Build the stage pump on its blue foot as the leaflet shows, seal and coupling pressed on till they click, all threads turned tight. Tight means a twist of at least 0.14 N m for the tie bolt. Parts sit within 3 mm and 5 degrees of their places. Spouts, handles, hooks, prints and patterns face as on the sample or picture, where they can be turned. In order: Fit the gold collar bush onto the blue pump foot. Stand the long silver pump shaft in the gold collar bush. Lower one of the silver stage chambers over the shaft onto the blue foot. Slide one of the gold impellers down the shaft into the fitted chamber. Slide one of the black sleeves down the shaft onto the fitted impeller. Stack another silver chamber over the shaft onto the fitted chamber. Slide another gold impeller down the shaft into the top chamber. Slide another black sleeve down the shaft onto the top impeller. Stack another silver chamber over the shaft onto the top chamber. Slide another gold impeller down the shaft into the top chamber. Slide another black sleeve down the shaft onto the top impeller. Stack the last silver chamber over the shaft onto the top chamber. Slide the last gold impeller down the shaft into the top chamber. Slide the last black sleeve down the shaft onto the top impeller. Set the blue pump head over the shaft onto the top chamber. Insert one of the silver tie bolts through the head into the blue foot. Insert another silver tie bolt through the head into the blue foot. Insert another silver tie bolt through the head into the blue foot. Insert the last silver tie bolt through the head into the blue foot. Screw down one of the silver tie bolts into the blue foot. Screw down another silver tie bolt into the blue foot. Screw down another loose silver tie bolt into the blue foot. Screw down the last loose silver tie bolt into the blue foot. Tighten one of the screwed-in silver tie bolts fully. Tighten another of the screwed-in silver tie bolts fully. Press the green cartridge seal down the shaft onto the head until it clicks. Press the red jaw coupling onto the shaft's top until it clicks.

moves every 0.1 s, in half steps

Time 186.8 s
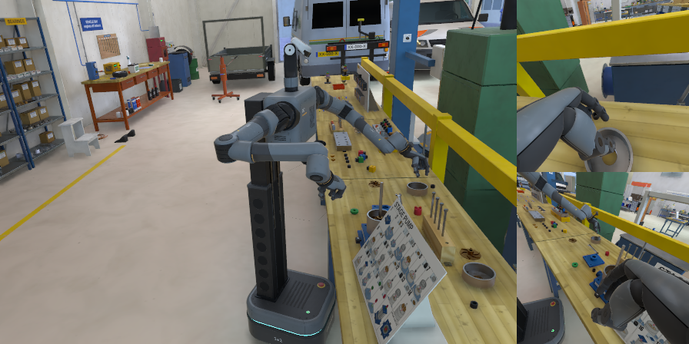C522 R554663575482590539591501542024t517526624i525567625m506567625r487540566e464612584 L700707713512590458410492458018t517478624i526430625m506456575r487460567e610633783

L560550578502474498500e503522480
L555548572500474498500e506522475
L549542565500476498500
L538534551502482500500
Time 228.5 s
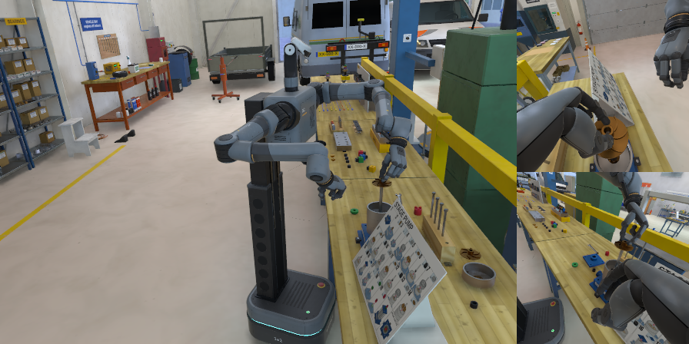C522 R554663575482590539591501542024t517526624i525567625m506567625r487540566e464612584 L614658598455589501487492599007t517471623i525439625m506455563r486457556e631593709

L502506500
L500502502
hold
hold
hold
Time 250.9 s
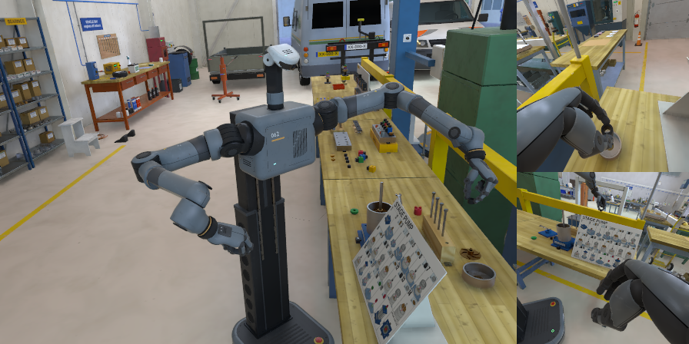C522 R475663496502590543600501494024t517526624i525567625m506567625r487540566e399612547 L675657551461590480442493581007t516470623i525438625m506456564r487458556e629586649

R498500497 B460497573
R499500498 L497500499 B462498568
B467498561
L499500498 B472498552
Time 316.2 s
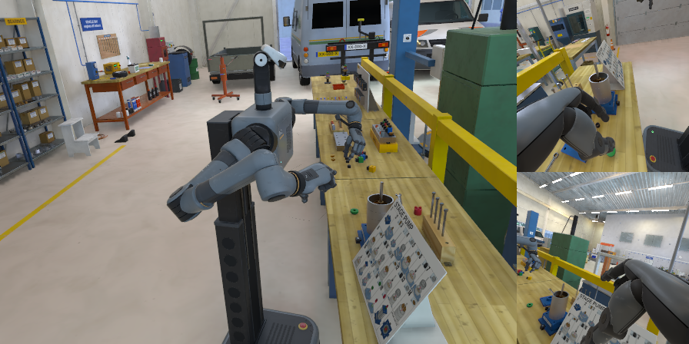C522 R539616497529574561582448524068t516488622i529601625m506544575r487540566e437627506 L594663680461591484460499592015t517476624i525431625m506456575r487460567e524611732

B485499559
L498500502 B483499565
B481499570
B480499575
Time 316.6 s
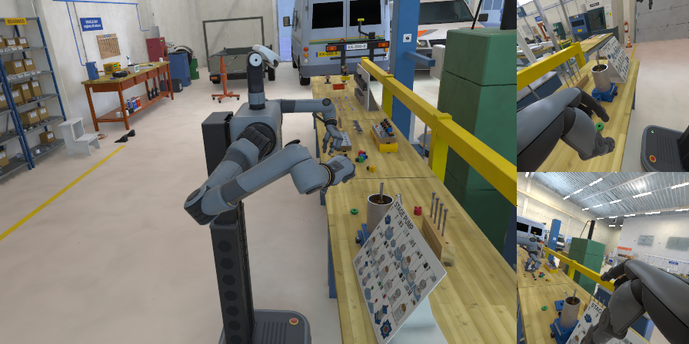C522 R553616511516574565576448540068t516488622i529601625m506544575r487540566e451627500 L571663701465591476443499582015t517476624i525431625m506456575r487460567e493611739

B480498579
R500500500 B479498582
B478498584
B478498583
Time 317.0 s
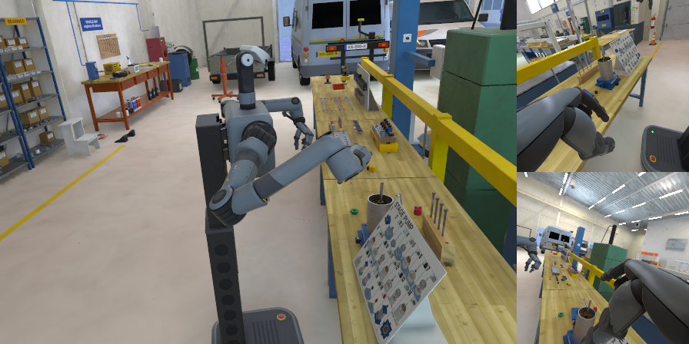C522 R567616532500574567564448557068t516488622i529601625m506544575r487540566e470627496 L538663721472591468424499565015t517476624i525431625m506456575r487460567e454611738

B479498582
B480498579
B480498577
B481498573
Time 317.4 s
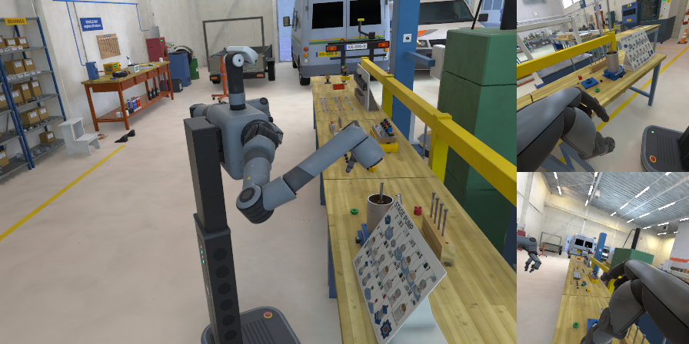C522 R575616555484574565548448571068t516488622i529601625m506544575r487540566e490627497 L502663732480591463411500546015t517476624i525431625m506456575r487460567e416611728

B482498567
B484499561
B485499554
B487499548
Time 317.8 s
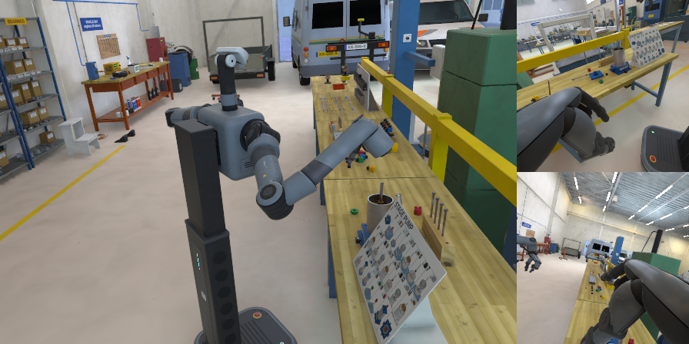C522 R576615573473574561535448578068t516488622i529602625m506544575r487540566e505627501 L473663734487591460404500529015t517476624i525431625m506456575r487460567e388611714

B489499541
R502500499 B492499532
R502500499 L504500499 B495499522
B497499513
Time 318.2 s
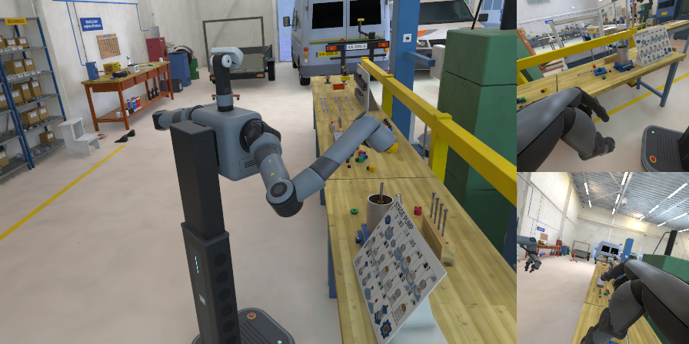C522 R576615581467574559528448581068t516488622i529602625m506544575r487540566e512627504 L460663733491591459402500521015t517476624i525431625m506456575r487460567e375611704

R503502498
L503500501
R499500498
hold
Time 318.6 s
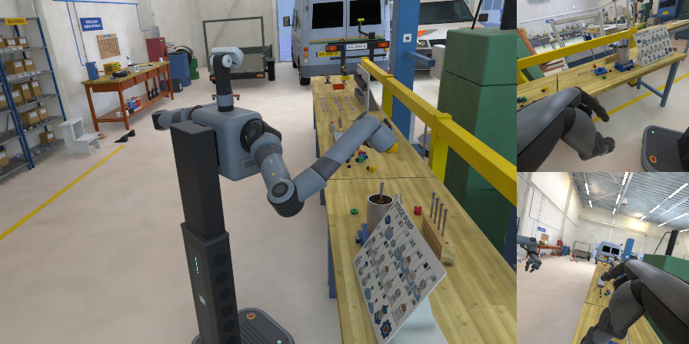C522 R577616581467574559528448581069t516488622i529602625m506544575r487540566e512627505 L460663733491591459402499520015t517476624i525431625m506456575r487460567e374611704

hold
hold
hold
hold
R504508502498504501500t501510502i500498500
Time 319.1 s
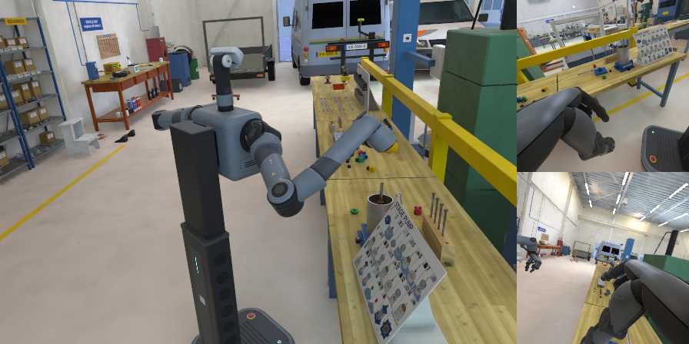C522 R576616581467574558528448581069t516488622i529602625m506544575r487540566e512627505 L460663733491591459402499520015t517476624i525431625m506456575r487460567e374611704

R508520509496508500500t500516502i499493500
R513540518491514501500t500517502i499490500
R520556525489522502500t500513500i499492499
R527572533488528503500t500511500i499492499e479486492
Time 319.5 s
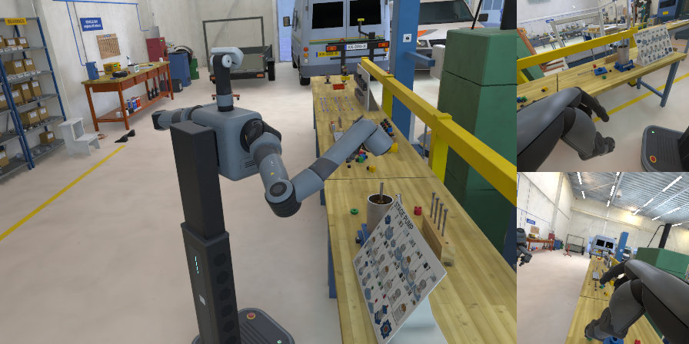C522 R580624585472577557536453580046t517505624i528591625m506544575r487540566e510627504 L460663733491591459402499520015t517476624i525431625m506456575r487460567e374611704

R530580535485530502500t500513500i499490500e481476488
R531584537482532501500t500514500i499489500e490468487
R531584540482534501500i499488500e500462488
R532584542483534503500t500507500i499489500e515454491
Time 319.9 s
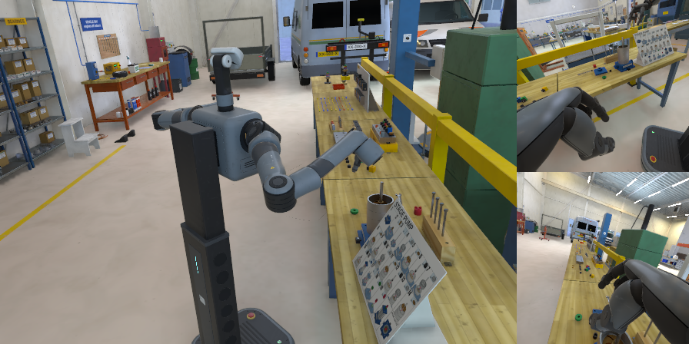C522 R586639592481582553553463576028t517518624i527581625m506544575r487540566e508621502 L460663733491591459402499520015t517476624i525431625m506456575r487460567e374611704

R536580544483534503500t500499499i499496499e530462496
R542572552482532501500t501514497i499483496m500500497r500500498e552474506
R546562561484532500500t500501500i500497500m500499500r500500501e570484516
R551550570484532500500t501509498i499490498m500500499r500500499e582504528
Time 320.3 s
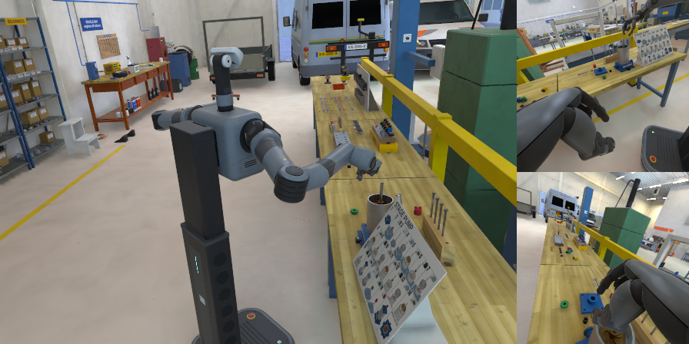C522 R596658603492589544573475564010t517528622i525565623m506544573r487540566e519615503 L460663733491591459402499520015t517476624i525431625m506456575r487460567e374611704

R555544577483532503500t502520494i498480494m500500498r500501498e591534544
R560540578483532503500t500496501i501503501m500500501r500500501e591562560
R562540577484534500500
R561542575484534500500m500500502r500500502
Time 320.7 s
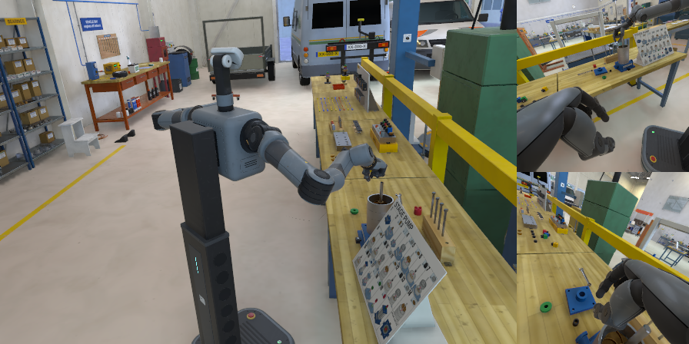C522 R608668619499594534586484548007t518530623i525564624m506543574r487540566e538625515 L460663733491591459402499520015t517476624i525431625m506456575r487460567e374611704

R554548570482532501500
R542560554482532501500
R527576537482532501500
R512590521483532503500
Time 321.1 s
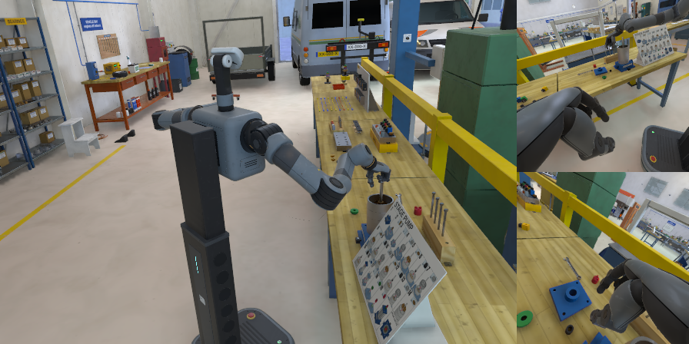C522 R617681630503598521595491529017t517523624i526569625m506544575r487540567e549640533 L460663733491591459402499520015t517476624i525431625m506456575r487460567e374611704

R503600510483532503500
R499604503483532503500
R499604503484530500500e494544557
R501596502485528502500e496534556
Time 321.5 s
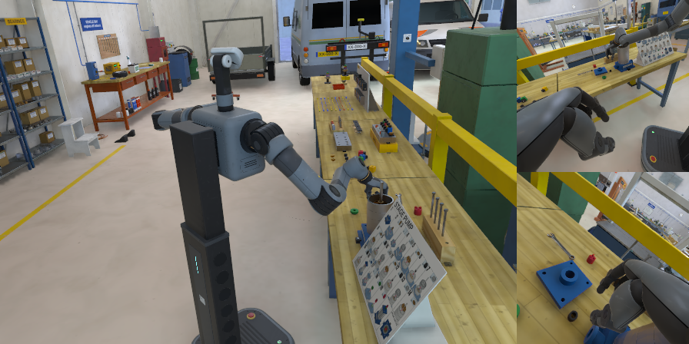C522 R617703631504600508600495507017t517523624i526569625m506544575r487540567e548651545 L460663733491591459402499520015t517476624i525431625m506456575r487460567e374611704

R501582502487524501500e496530551
R499556503491516501500
R498534501494510501500
R499514498
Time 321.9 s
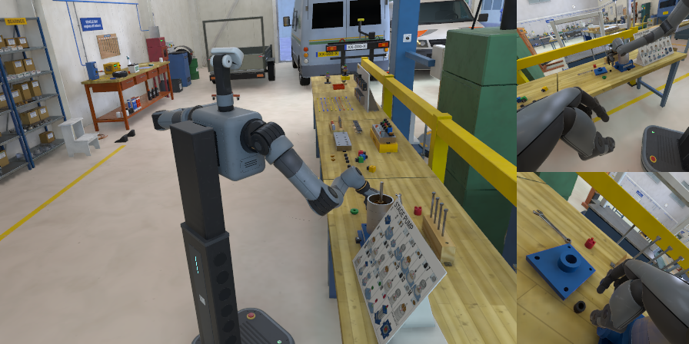C522 R617716631503600499600497494017t517523624i526569625m506544575r487540567e547656554 L460663733491591459402499520015t517476624i525431625m506456575r487460567e374611704

hold
R500500500
hold
hold
R502506503
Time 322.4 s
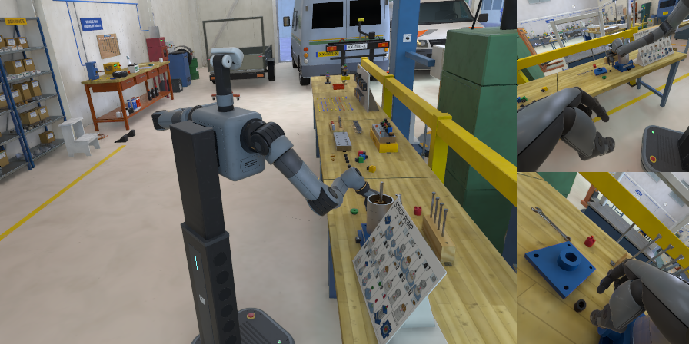C522 R617717631503600499600497493017t517523624i526569625m506544575r487540567e547656554 L460663733491591459402499520015t517476624i525431625m506456575r487460567e374611704

R503512505
R502524511500502500500
R504534514
R504536514
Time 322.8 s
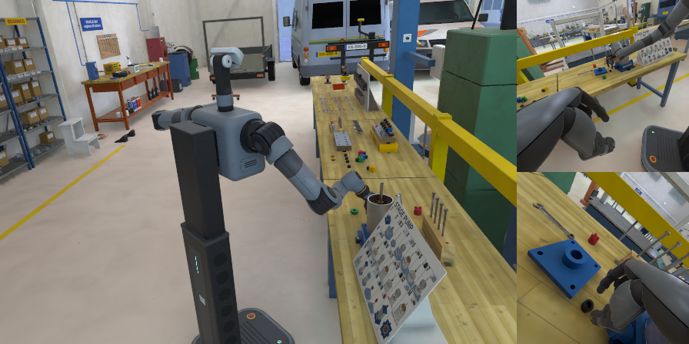C522 R618723634503600499600497492017t517523624i526569625m506544575r487540567e547658558 L460663733491591459402499520015t517476624i525431625m506456575r487460567e374611704

R501534509
R500528504
R500522500t500504500i500498500
R500516500t500506500i500495500
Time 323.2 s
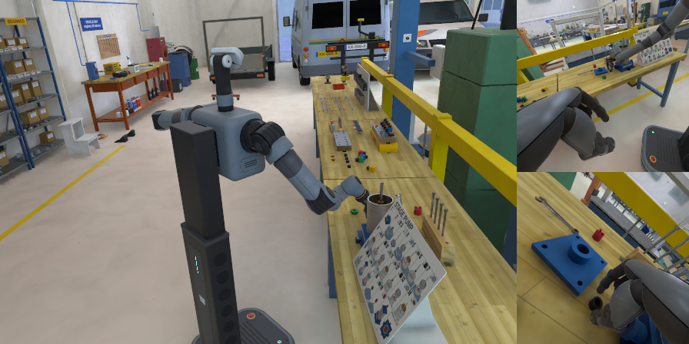C522 R618728634503600499600497492015t517524624i525568625m506544575r487540567e546659561 L460663733491591459402499520015t517476624i525431625m506456575r487460567e374611704

R500512500t500506500
Rt500505500i500495500
Rt500505500i500495500
Rt500505500i500495500
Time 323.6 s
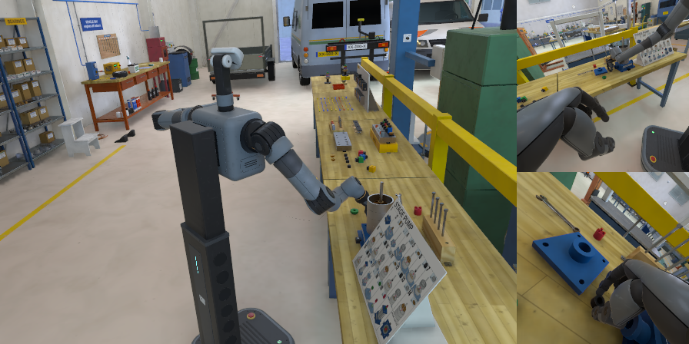C522 R618729635503600499600497492008t517529624i525564625m506544575r487540567e546659562 L460663733491591459402499520015t517476624i525431625m506456575r487460567e374611704

Rt500503499i500497499
Rt501506498i500494498m500500497r500500497
Rt501507497i499493497
Rt501509498i499491498m500500497r500500497
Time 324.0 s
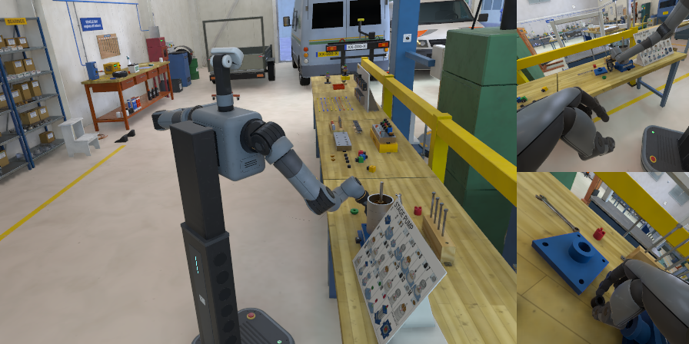C522 R618729634503600499600497492006t516530623i525563625m506544572r487540564e546659562 L460663733491591459402499520015t517476624i525431625m506456575r487460567e374611704

R499500498m500500497r500500497
Ri499492498m500500497r500500497
Rm500500497r500500497
hold
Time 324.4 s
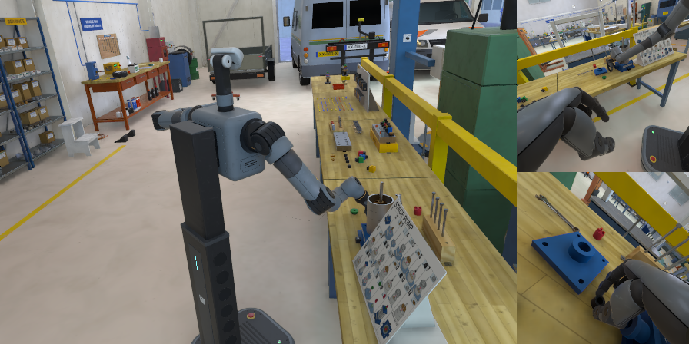C522 R618729634503600499600496492006t516530624i525562625m506544569r487541561e545659562 L460663733491591459402499520015t517476624i525431625m506456575r487460567e374611704

Rt502509498m500500497r500500497
hold
hold
Rt503509498m500500497r500501498
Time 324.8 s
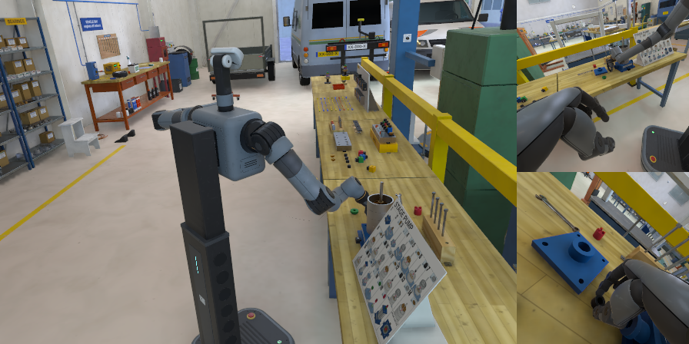C522 R618729634503600499600497492006t516530624i525562625m506544566r487541558e545659562 L460663733491591459402499520015t517476624i525431625m506456575r487460567e374611704

R500498500
R500490500
R500482500m500501499r500501499
R500472500
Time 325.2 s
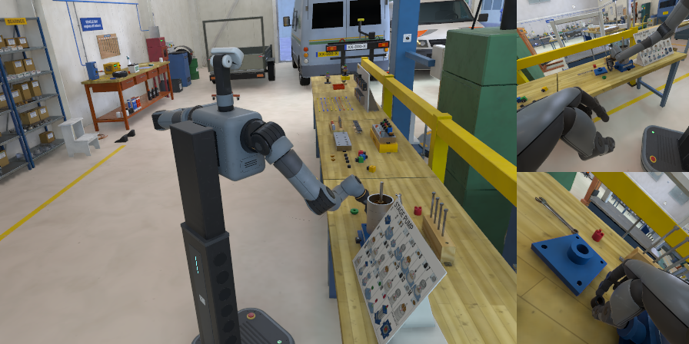C522 R618727634503600499600497492006t517530624i525563625m506544564r487542557e546659561 L460663733491591459402499520015t517476624i525431625m506456575r487460567e374611704

R500460500e511488487
R500458500
R502468499
R502482499
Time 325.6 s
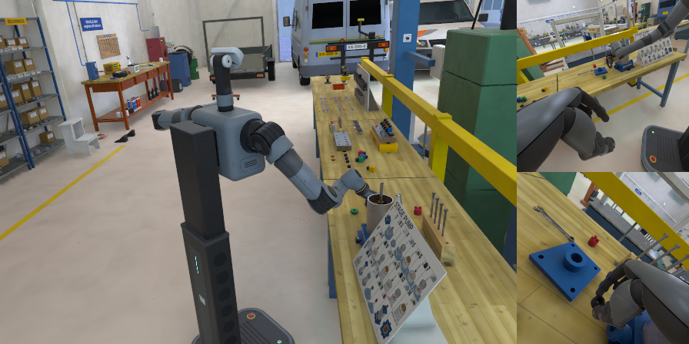C522 R618719634504600499600496492007t517530624i525563625m506545563r486542556e547657559 L460663733491591459402499520015t517476624i525431625m506456575r487460567e374611704

hold
hold
hold
R499488498500496500500
R499474494500492500500
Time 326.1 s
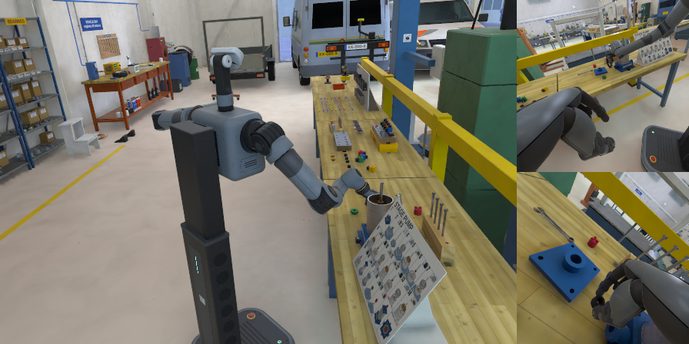C522 R618718634503600499600497494007t517530624i525563625m506545564r486542556e548657558 L460663733491591459402499520015t517476624i525431625m506456575r487460567e374611704

R499450487500484500500
R500428481500476500500
R502410476500468500500e516454437
R502398473501466502500e518442433
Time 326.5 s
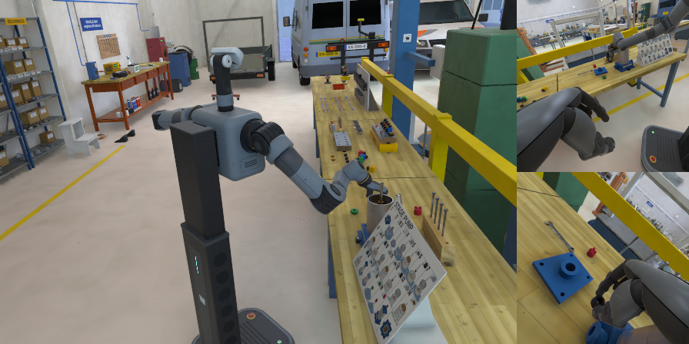C522 R618704631504600500599496510007t517530624i525563625m506545564r486542556e550651548 L460663733491591459402499520015t517476624i525431625m506456575r487460567e374611704

R500392472501464502500e517436434
R501392474500464500500e514432438
R502392473500464500500
R502392473499464503500
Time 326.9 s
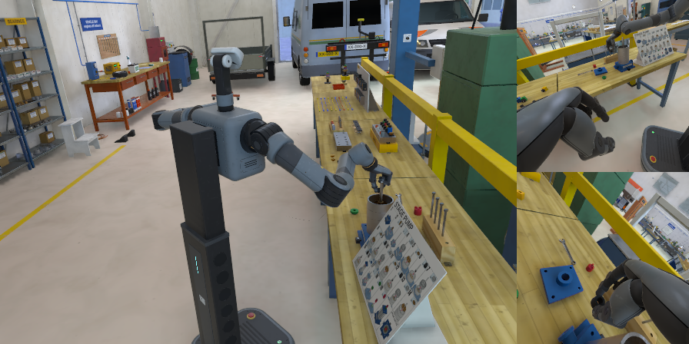C522 R619681625504600501593496536007t517530624i525563625m506545564r486542556e553636534 L460663733491591459402499520015t517476624i525431625m506456575r487460567e374611704

R501392471499464503500
R502398468500464500500
R502414457500464500500
R500432442499464503500
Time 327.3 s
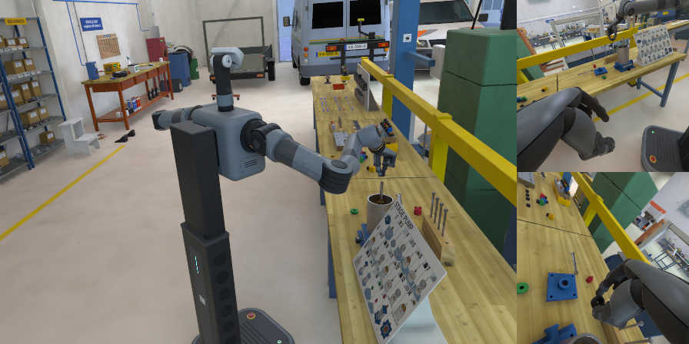C522 R619659618503600502580497560007t517530624i525563625m506545564r486542556e552620524 L460663733491591459402499520015t517476624i525431625m506456575r487460567e374611704

R501458423501464502500
R502482410500464500500e450488455
R503500412500470500500e455510467
R504510428501476502500e467518480
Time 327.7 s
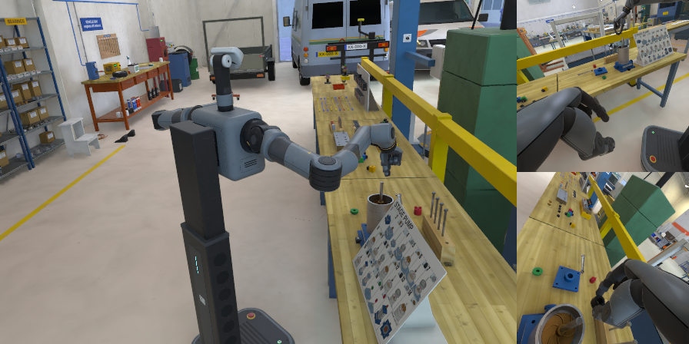C522 R619654600502600503562496578007t517530624i525563625m506545564r486542556e542615515 L460663733491591459402500520015t517476624i525431625m506456575r487460567e374611704

R503516454498486501500
R502514476498494501500
R499508491
R499502498498498501500
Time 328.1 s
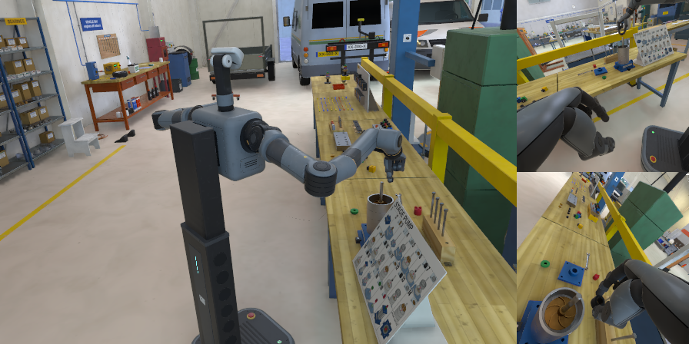C522 R619656594501600503557497582007t517530624i525563625m506545564r486542556e539617513 L460663733491591459402499520015t517476624i525431625m506456575r487460567e374611704

hold
hold
R497502502
R489502509
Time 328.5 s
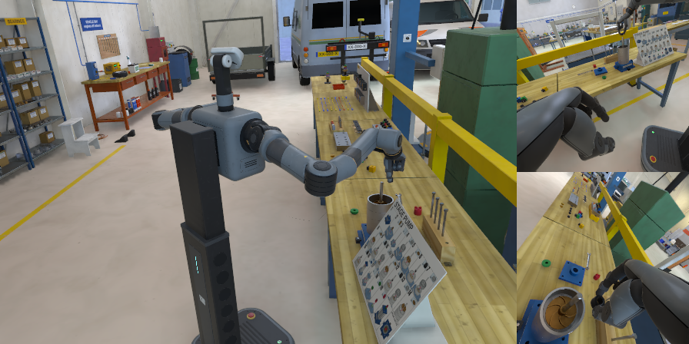C522 R619657594501600502556498583007t517530624i525563625m506545564r486542556e539617513 L460663733491591459402499520015t517476624i525431625m506456575r487460567e374611704

R479502515501500497500
R472504519
R474506518
R479510512
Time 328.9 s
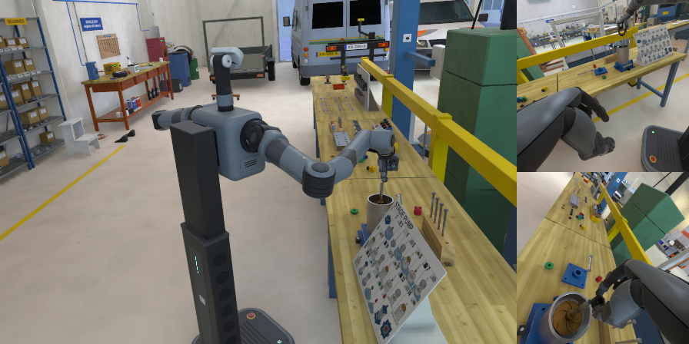C522 R614657597502600503556497583007t517530624i525563625m506545564r486542556e538618512 L460663733491591459402499520015t517476624i525431625m506456575r487460567e374611704

R490514506
R497514502
R500510500
R500506500
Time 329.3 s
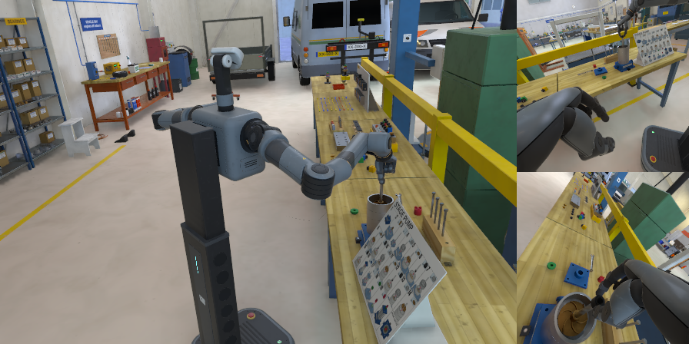C522 R613660598502600503556497583007t517530624i525563625m506545564r486542556e537619512 L460663733491591459402499520015t517476624i525431625m506456575r487460567e374611704

hold
R500500500499500498500
R500500500
hold
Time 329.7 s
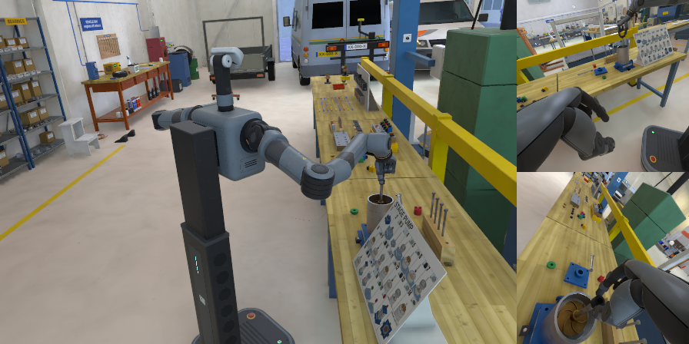C522 R613660598503600502556497583007t517530624i525563625m506545564r486542556e537619512 L460663733491591459402499520015t517476624i525431625m506456575r487460567e374611704

R500502500
R500512500
R500526500
R500548500
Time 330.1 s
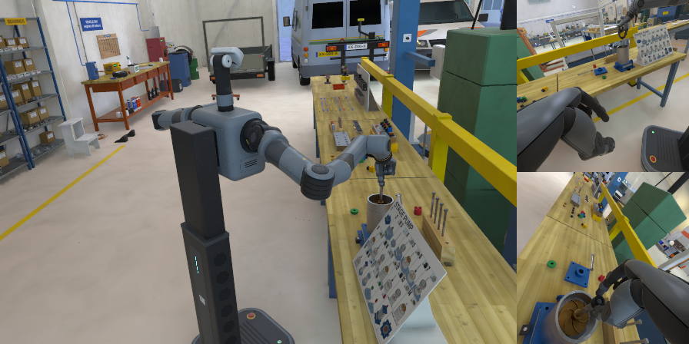C522 R613663598503600502556497583007t517530624i525563625m506545564r486542556e537620512 L460663733491591459402499520015t517476624i525431625m506456575r487460567e374611704

R498566501
R498568501
R500558500
R500542500
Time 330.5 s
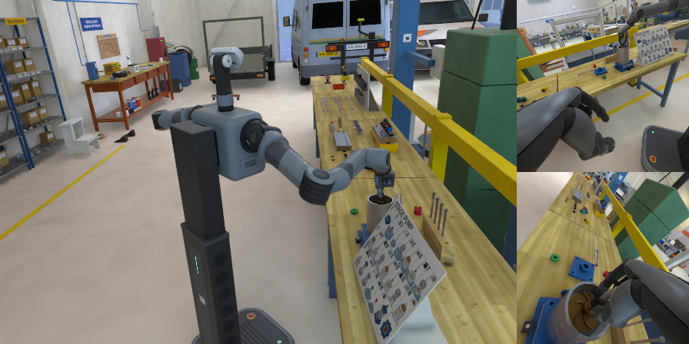C522 R613677598502600502556497583007t517530624i525563625m506545563r486542556e536624513 L460663733491591459402499520015t517476624i525431625m506456575r487460567e374611704

R500528500
R499516498
R499510498
hold
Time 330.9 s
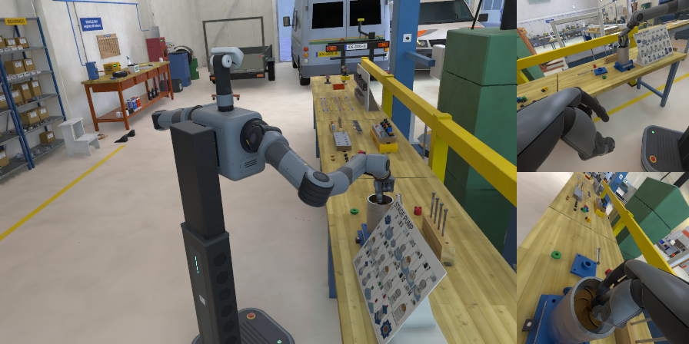C522 R612681598503600502556497583007t517530624i525563625m506545563r486542556e536625513 L460663733491591459402499520015t517476624i525431625m506456575r487460567e374611704

hold
Rt502506499i499493498
Rt501502499i500498499
Rt500499500i500501500
Rt500499500i500501500
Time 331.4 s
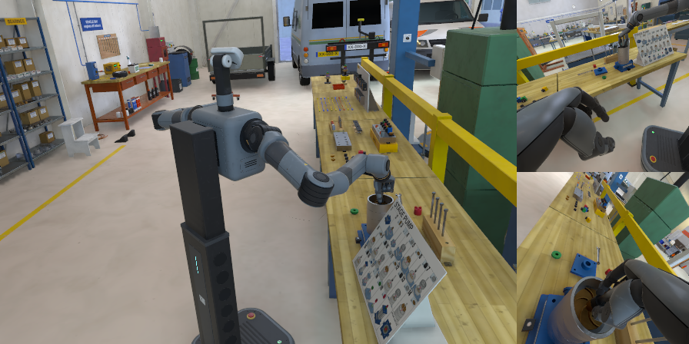C522 R612681598503600502556497583009t517529624i525564625m506545563r486542556e536626513 L460663733491591459402499520015t517476624i525431625m506456575r487460567e374611704

Rt500498500i500502500
Rt500498500i500502500
Rt500495500i500505500m500500502r500499502
Rt500496500m500501505r500499505
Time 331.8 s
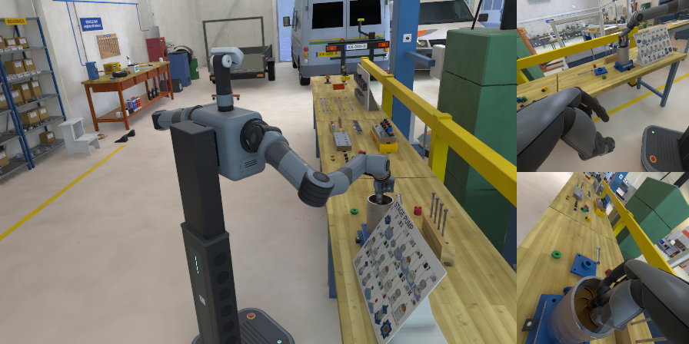C522 R612681598503600502556497583014t517526624i525567625m506545564r487542557e536626513 L460663733491591459402499520015t517476624i525431625m506456575r487460567e374611704

Ri500502500m500499508r500498506
Rm500499510r500498506
Rm500499507r500499505
R501496502r500500504
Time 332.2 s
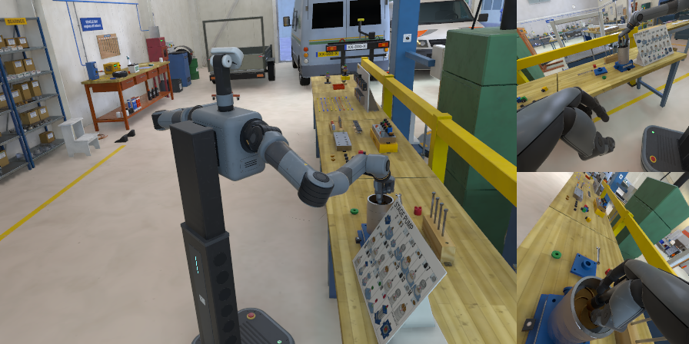C522 R612681598503600502556497583015t517524624i525568625m506544574r487540565e536626513 L460663733491591459402499520015t517476624i525431625m506456575r487460567e374611704

R501490502
R500476500
R497462499r500500501e500480493
R497444499e502472492
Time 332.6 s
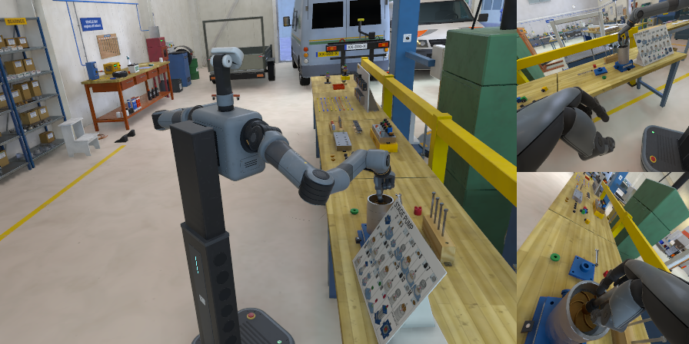C522 R612675598503600502556497583015t517524624i525568625m506544575r487540566e536623513 L460663733491591459402499520015t517476624i525431625m506456575r487460567e374611704

R500432500
R503426498
R512426493
R525426483
